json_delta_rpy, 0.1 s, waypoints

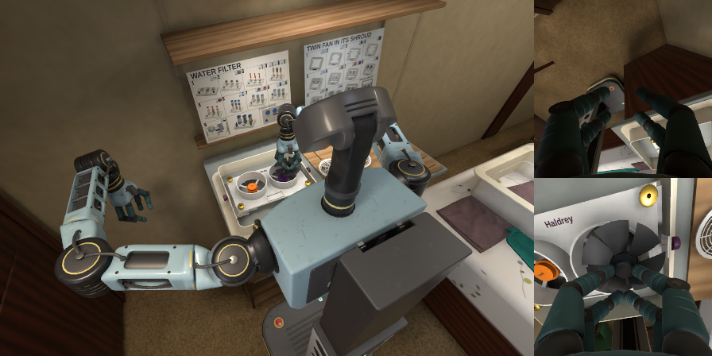R 469 -114 128, -9 1 -100, -27 -96 1, 18, tips 19 -17 131, 19 18 131, -19 8 127, -19 -6 127. L 456 446 179, -8 -15 -99, 86 -50 0, 32, tips 19 24 131, 19 -24 131, -19 -24 131, -19 24 131. Base. Camera -185 251 828, 65 -26 -72, -43 -90 -6

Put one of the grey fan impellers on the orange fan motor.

{"right": {"position": {"x": 4.9, "y": 104.6, "z": 0.5}, "rotation": {"roll": 0.5, "pitch": 0.4, "yaw": 14.4}, "grip": 0.04, "thumb": {"thumb_x": 0.0, "thumb_y": 8.6, "thumb_z": -2.9}, "index": {"index_x": 1.0, "index_y": -14.8, "index_z": -4.9}, "middle": {"middle_x": 0.0, "middle_y": -1.3, "middle_z": -0.7}, "ring": {"ring_x": 0.0, "ring_y": 1.2, "ring_z": -0.6}}, "left": {"position": {"x": -0.4, "y": -0.7, "z": 0.2}, "rotation": {"roll": -0.1, "pitch": 0.1, "yaw": -0.4}, "thumb": {"thumb_x": 0.1, "thumb_y": -0.2, "thumb_z": -0.2}, "index": {"index_x": 0.0, "index_y": -0.1, "index_z": -0.1}, "middle": {"middle_x": 0.0, "middle_y": 0.2, "middle_z": -0.7}, "ring": {"ring_x": 0.0, "ring_y": 0.1, "ring_z": 0.0}}, "base": {"forward": 0.1, "left": 0.4, "turn_left": 0.0}}
